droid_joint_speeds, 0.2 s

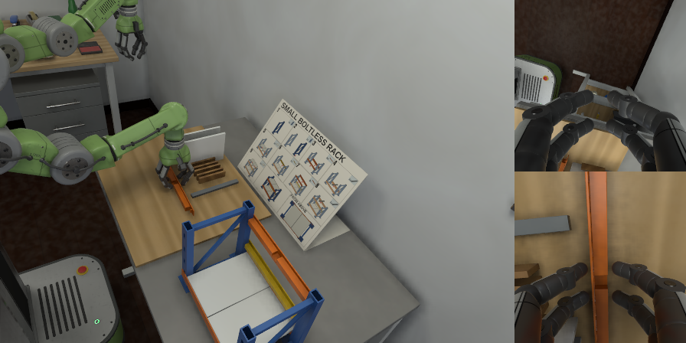R joints -15 -7 46 58 139 120 -23, 489 -84 38, 0 0 -100, -100 5 0, 26, tips 18 -21 146, 18 21 147, -18 21 146, -18 -21 146. L joints 27 11 64 43 106 164 -85, 521 418 249, 0 -1 -100, 96 28 0, 14, tips 18 15 147, 18 -15 147, -18 -15 147, -18 15 146. Torso joints 777. Base. Camera 178 -913 872, 46 60 -65, 85 -51 13

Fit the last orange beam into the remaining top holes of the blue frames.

[0.00, 0.03, -0.09, -0.02, 0.06, -0.11, 0.06, 0.80, 0.000, 0.000, 0.000, 0.000, 0.000, 0.000, 0.000, 0.000, 0.000, 0.000, 0.000, 0.000, 0.00, 0.00, 0.00, 0.00, 0.00, 0.00, 0.00, 0.89, 0.000, 0.000, 0.000, 0.000, 0.000, 0.000, 0.000, 0.000, 0.000, 0.000, 0.000, 0.000, 0.000, 0.000, 0.000, 0.00]
